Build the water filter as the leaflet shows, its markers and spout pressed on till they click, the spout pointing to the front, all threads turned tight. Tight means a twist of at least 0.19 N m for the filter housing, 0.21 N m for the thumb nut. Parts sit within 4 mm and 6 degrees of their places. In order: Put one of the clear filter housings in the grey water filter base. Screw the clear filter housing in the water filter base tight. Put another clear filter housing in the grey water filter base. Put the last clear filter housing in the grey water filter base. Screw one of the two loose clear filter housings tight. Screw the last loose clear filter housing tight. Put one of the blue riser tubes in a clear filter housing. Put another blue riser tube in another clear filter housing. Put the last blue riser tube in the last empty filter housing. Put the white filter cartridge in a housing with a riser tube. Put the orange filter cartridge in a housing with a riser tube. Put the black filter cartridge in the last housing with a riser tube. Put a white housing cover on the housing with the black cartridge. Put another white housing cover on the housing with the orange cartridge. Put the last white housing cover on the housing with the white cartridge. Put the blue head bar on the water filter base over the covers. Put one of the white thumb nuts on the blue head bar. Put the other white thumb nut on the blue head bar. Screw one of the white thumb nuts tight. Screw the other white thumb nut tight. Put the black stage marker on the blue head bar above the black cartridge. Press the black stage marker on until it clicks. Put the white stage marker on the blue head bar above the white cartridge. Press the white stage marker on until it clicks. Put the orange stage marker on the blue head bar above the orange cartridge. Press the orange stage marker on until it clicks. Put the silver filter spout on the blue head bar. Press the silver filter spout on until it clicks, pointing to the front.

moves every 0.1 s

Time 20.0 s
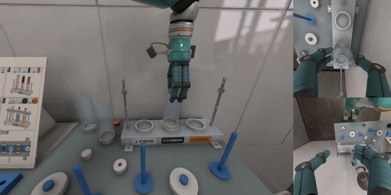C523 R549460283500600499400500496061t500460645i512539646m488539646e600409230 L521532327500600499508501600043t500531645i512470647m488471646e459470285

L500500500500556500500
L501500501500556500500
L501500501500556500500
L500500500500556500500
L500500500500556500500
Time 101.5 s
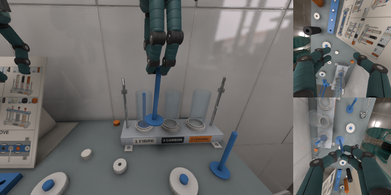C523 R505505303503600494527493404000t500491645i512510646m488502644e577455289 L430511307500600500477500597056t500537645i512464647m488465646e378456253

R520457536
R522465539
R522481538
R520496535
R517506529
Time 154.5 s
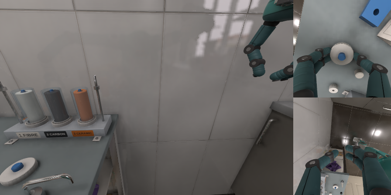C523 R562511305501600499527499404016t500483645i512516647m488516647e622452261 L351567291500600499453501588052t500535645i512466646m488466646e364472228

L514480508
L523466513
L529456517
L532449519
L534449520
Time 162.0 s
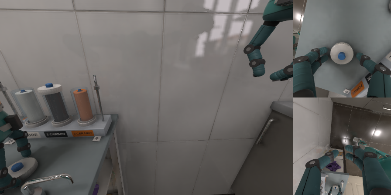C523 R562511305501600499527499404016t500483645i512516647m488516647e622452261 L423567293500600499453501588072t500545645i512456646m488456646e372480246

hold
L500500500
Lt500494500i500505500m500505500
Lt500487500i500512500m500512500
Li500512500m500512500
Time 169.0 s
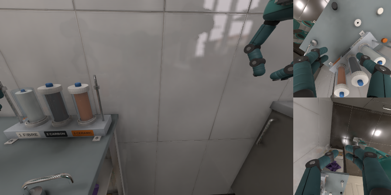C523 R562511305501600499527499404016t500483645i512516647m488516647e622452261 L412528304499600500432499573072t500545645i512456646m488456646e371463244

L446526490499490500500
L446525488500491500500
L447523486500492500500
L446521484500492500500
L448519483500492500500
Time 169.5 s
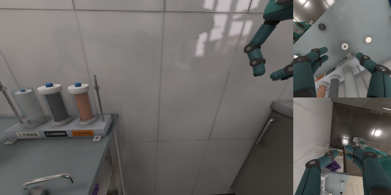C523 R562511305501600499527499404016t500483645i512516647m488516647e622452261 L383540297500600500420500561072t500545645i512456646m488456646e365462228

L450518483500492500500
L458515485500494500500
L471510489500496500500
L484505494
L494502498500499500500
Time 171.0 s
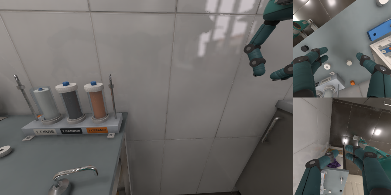C523 R562511305501600499527499404016t500483645i512516647m488516647e623452261 L366546291500600499415501553072t500545645i512456646m488456646e365461222

B490534500
B490535500
B490534500
B491532500
B492529500
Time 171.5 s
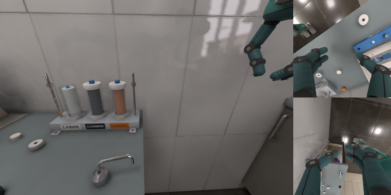C523 R562510305502600499527499404016t500483645i512516647m488516647e624452261 L367546291501600499415501553072t500545645i512456646m488456646e365461222

B493524500
B495519500
B497513500
B498506500
B500503500
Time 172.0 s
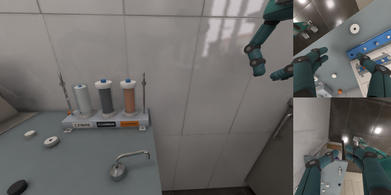C523 R562510305502600499527499404016t500483645i512516647m488516647e622452261 L367546291501600499415501553072t500545645i512456646m488456646e363461221

B502506500
B504513500
B506520500
B508526500
B509530500
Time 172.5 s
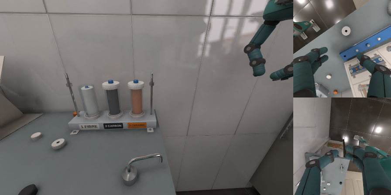C523 R562511305501600499527499404016t500483645i512516647m488516647e624452260 L366546291500600499415501553072t500545645i512456646m488456646e365461221

B509532500
B510533501
B510534501
B510534500
B510532500
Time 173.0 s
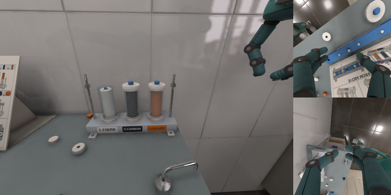C523 R562511305502600499527499404016t500483645i512516647m488516647e624452260 L367546291501600499415501553072t500545645i512456646m488456646e365461221

B509527500
B507523500
B505517500
B503511500
B501505500
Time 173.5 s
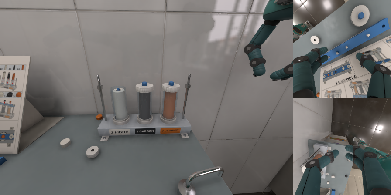C523 R562510305502600499527499404016t500483645i512516647m488516647e623452261 L367546291501600499415501553072t500545645i512456646m488456646e364461221

hold
hold
hold
hold
hold
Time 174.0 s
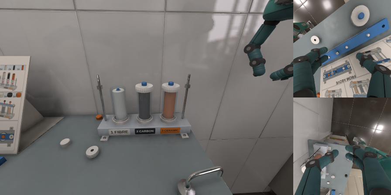C523 R562511305501600499527499404016t500483645i512516647m488516647e622452261 L367546291500600499415501553072t500545645i512456646m488456646e363461221

L492503496
L483507490
L472512483
L463515479
L458516477
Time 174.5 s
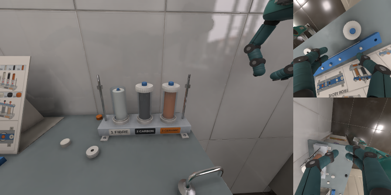C523 R562511305501600499527499404016t500483645i512516647m488516647e622452261 L353552283501600499415501553072t500545645i512456646m488456646e363460217

L460516478
L469512483
L480508488
L490504494
hold
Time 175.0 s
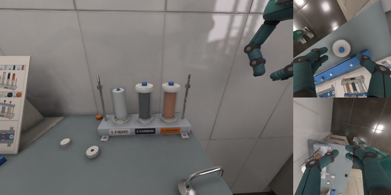C523 R562511305501600499527499404016t500483645i512516647m488516647e622452261 L341556276501600499415501553072t500545645i512456646m488456646e362461215

hold
hold
hold
hold
L501500500
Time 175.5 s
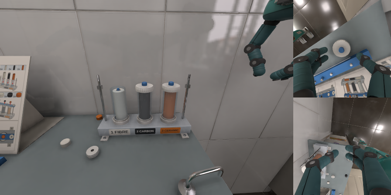C523 R562511305501600499527499404016t500483645i512516647m488516647e622452261 L341556276501600499415501553072t500545645i512456646m488456646e362461215

hold
hold
hold
L501510500
L501520500
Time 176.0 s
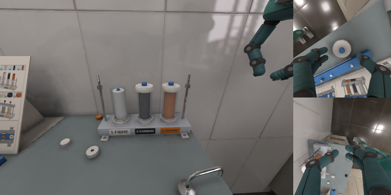C523 R562511305501600499527499404016t500483645i512516647m488516647e622452261 L341559276501600499415501553072t500545645i512456646m488456646e362462215

L501525500
L500522501
L500514501
hold
hold
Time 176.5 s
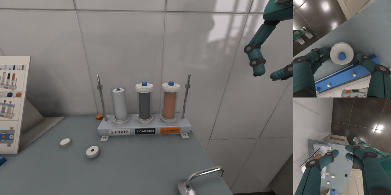C523 R562511305501600499527499404016t500483645i512516647m488516647e622452261 L341567276501600499415501553072t500545645i512456646m488456646e362467218

Lt500495500i500505500m500504500
Lt500488500i500512500m500512500
L500500500t500488500i500512500m500512500
Lt500497500i500502500m500502500
Lt500495500i500504500m500503500
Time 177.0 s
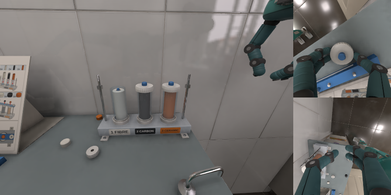C523 R562511305501600499527499404016t500483645i512516647m488516647e622452261 L341567276501600499415501553055t500537645i512464646m488464647e362467218

Lt500491498i500506499m500505499
hold
Lt500491498i500508499m500508499
Li500509499
hold
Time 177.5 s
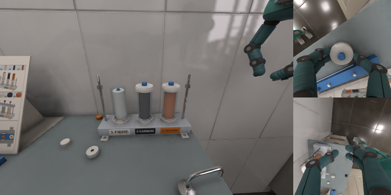C523 R562511305501600499527499404016t500483645i512516647m488516647e622452261 L341567276501600499415501553052t500535645i512465646m488465647e362467218

Li500508499
L500498500
L502491501
L507483503
L520477508500501500500
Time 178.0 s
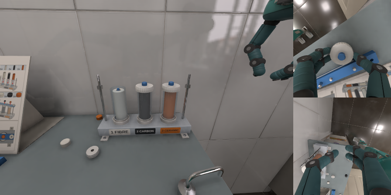C523 R562511305501600499527499404016t500483645i512516647m488516647e622452261 L344562277500600499415501553052t500535645i512465646m488466647e362464217

L534475514500502500500
L544473520500502500500
L549473522500502500500
L551474522500502499500
L553475523500502499500
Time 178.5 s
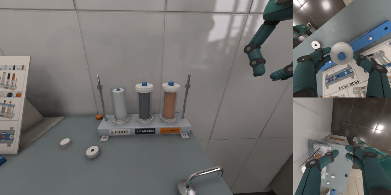C523 R562511305501600499527499404016t500483645i512516647m488516647e622452261 L369547288501600500418500557052t500535645i512465646m488466647e363460218

L552475523500503500500
L553475524500503500500e505504525
L552475524500503499500e507503529
L551475523499503499500
L551475523499503500500
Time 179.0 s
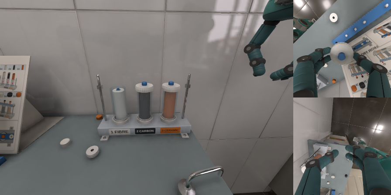C523 R562510305502600499527499404016t500483645i512516647m488516647e622452261 L397534301501600499421501561052t500535645i512465646m488466647e366463232

L551475524500503500500
L552475523500503499500
L553475523500503499500
L552476523500504500500
L553477523500504500500
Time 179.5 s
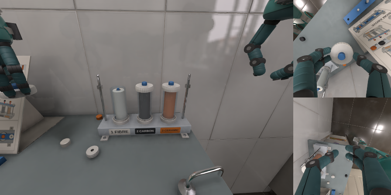C523 R562510305502600499527499404016t500483645i512516647m488516647e622452261 L425520314500600499425501566052t500535645i512465646m488466647e377465254

L553478523500503500500
L553479523500503500500e538493538
L554481524500503500500e542491535
L554482524501503499500
L555483524501503500500
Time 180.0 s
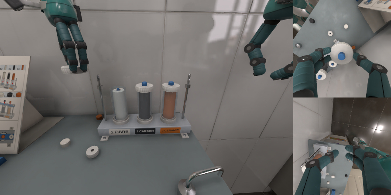C523 R562510305502600499527499404016t500483645i512516647m488516647e622452261 L455509327501600500429501570052t500535645i512465646m488466647e399462274

L554488523500503500500
L549497521500503500500
L540506518501502500500
L526520512501502500500
L512531506
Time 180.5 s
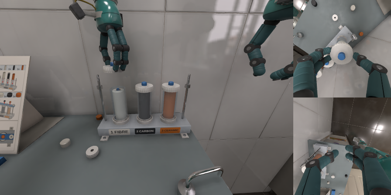C523 R562511305501600499527499404016t500483645i512516647m488516647e622452261 L476513336500600499432501574052t500535645i512465646m488466647e422462284

L503532502
L500526500
L500514500
hold
hold
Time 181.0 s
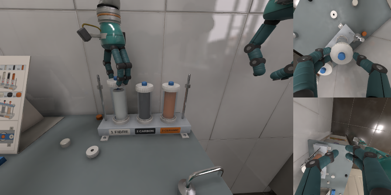C523 R562510305501600499527499404016t500483645i512516647m488516647e622452261 L476522336500600500432500574052t500535645i512465646m488466647e422468285

hold
hold
hold
L500501500
L500503500500500499500
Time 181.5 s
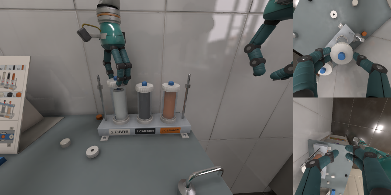C523 R562510305501600499527499404016t500483645i512516647m488516647e622452261 L476522336501600500432501574052t500535645i512465646m488466647e422468285

L501505500
L500506500501500499500
L500506500
L500506500
L501506500
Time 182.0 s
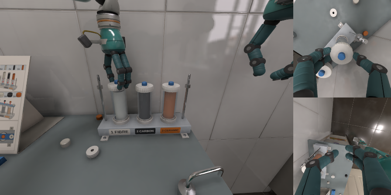C523 R562510305501600499527499404016t500483645i512516647m488516647e622452261 L476526336502600501432501574052t500535645i512465646m488466647e421470285

L500506500
L500505500
L500505500
L500504500
hold
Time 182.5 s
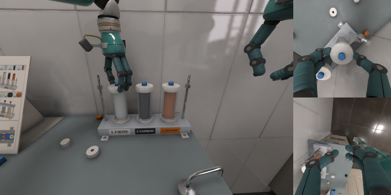C523 R562511305501600499527499404016t500483645i512516647m488516647e622452261 L476527336502600501432501574052t500535645i512466646m488466646e421471285

L500500500
hold
hold
hold
hold
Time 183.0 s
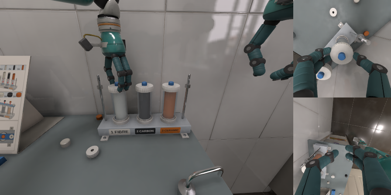C523 R562510305501600499527499404016t500483645i512516647m488516647e622452261 L476527336502600500432501574052t500535645i512466646m488466646e421471285

hold
Lt500495500i500504500m500503500
Lt500501500i500501500m500501500
Lt500502500i500498500m500498500
Lt500503500i500497500m500497500
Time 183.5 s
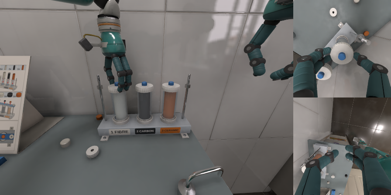C523 R562510305501600499527499404016t500483645i512516647m488516647e622452261 L476527336502600500432501574055t500537645i512465646m488465647e421471285

Lt500503500i500496500m500496500
Lt500503500i500496500m500496500
hold
hold
L500493500t500501500
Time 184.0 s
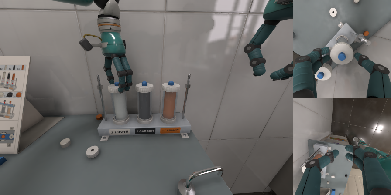C523 R562510305501600499527499404016t500483645i512516647m488516647e622452261 L476527336502600501432501574062t500540645i512461646m488461646e421471285

L500483499m500499500
L498472499t500495500i500505500m500505500
L495466498500501500500
L484468494500503500500
L469478489500505500500t500497500
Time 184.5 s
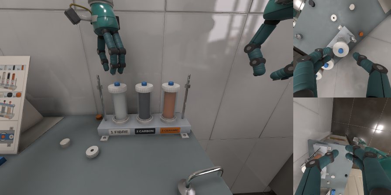C523 R562510305501600499527499404016t500483645i512516647m488516647e622452261 L471512334502600501435500576054t500536645i512465646m488465647e418464283

L453489485500507500500t500499500
L443500482499509500500t500497500i500502500m500503500
L440506480499511501500t500500501i500501500m500501500
L439508480499512501500t500500501
L440509480499515500500t500501500
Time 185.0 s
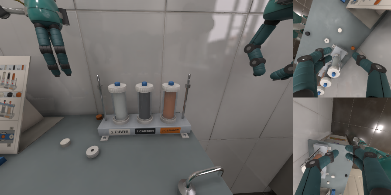C523 R562510305501600499527499404016t500483645i512516647m488516647e622452261 L441513324501600500450501587051t500535646i512466646m488467647e393463270

L441510480500518500500
L441514481500518501500
L442520481499515501500
L444524481499512501500
L446526482500509500500
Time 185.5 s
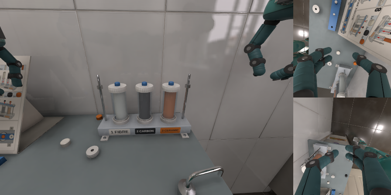C523 R562510305501600499527499404016t500483645i512516647m488516647e622452261 L409523314501600499476501597052t500535645i512466646m488467647e374465250

L445528482500507500500
L447529482500506501500
L447530482500506501500
L448530482500505500500
L448530482500505500500
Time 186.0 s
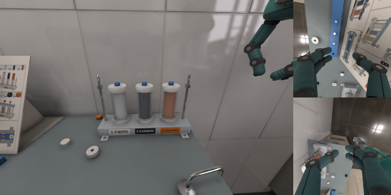C523 R562510305501600499527499404016t500483645i512516647m488516647e622452261 L381539304501600499487501599052t500535645i512466646m488467647e366466233

L447530482500505501500
L447529482501505501500
L448529483501504501500
L456525485500504500500e498503494
L469518490500503500500
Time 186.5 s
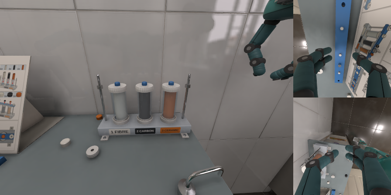C523 R562510305501600499527499404016t500483645i512516647m488516647e622452261 L355553295501600500495501600052t500535645i512466646m488467647e363468226

L481510494500502501500
hold
hold
R500500500
L500500501
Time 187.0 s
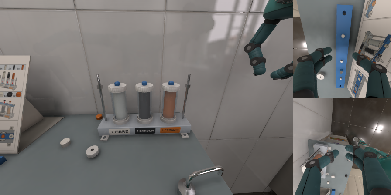C523 R562510305501600499527499404016t500483645i512516647m488516647e622452261 L351555294500600499496501600052t500535645i512466646m488467647e363468226

hold
hold
hold
L501507500
L501514500500500499500
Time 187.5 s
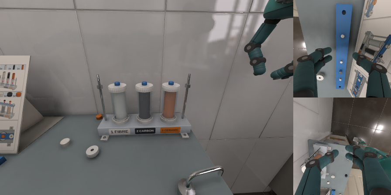C523 R562510305501600499527499404016t500483645i512516647m488516647e622452261 L352557294500600500496500600052t500535645i512466646m488467647e363469226

L500519500
L500521500
L500520500
L500516500
L500509500
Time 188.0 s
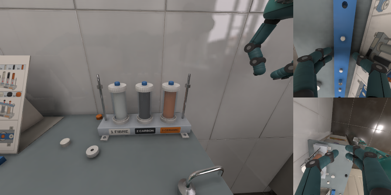C523 R562510305501600499527499404016t500483645i512516647m488516647e622452261 L352566294501600499496501600052t500535645i512466646m488467647e364474228

hold
hold
Lt500496500i500504500m500504500
Lt500488500i500512500m500512500
Lt500488500
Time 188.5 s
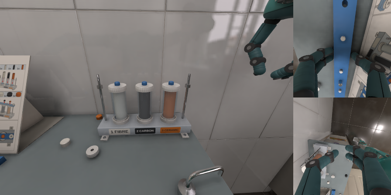C523 R562510305501600499527499404016t500483645i512516647m488516647e622452261 L352567294501600500496501600040t500529646i512472646m488472647e364475229

Lt500496500i500503500m500503500
Lt500485495i500511497m500512497
Lt500470486i500522492m500523491
Lt500461479i500530488m500531487
Lt500463480
